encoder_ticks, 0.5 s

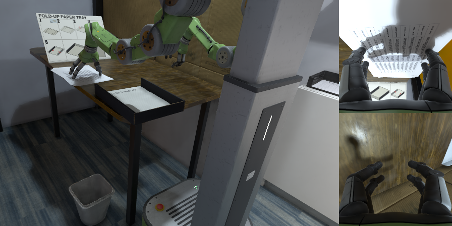R joints 6 -22 78 58 37 -102 22, 594 -224 850, 49 4 -87, 86 8 50, 55, tips 18 -36 146, 18 36 146, -18 35 147, -18 -35 147. L joints 5 32 21 48 27 -91 -63, 734 250 776, 41 3 -91, -8 100 0, 126, tips 19 74 147, 18 -74 147, -18 -74 147, -18 74 147. Torso joints 614. Base. Camera -452 680 1182, 67 -60 -44, -62 -78 12
2111,1793,2939,2706,2466,893,2293,55,18,-36,146,18,36,146,-18,35,147,-18,-35,147,2101,2412,2289,2591,2358,1007,1332,126,19,74,147,18,-74,147,-18,-74,147,-18,74,147,614,0,0,2048

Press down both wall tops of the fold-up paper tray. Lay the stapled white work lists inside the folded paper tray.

2111,1795,2938,2705,2466,893,2293,56,18,-37,147,18,36,147,-18,36,147,-18,-36,147,2010,2436,2274,2557,2309,1035,1414,126,18,74,147,18,-74,147,-18,-74,147,-18,74,147,614,0,0,2048
